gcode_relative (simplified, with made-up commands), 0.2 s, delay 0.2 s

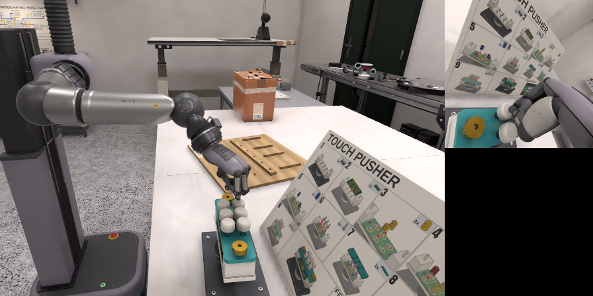R 494 -581 898, 9 -5 -99, 67 -74 10, 0, tips 18 37 67, 14 40 105, 5 37 62, -8 34 55. Base. Camera 362 -1067 1220, 19 90 -39, 98 -20 2

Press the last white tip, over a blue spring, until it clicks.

G91 G1 X-2.3 Y0.4 Z-6.3
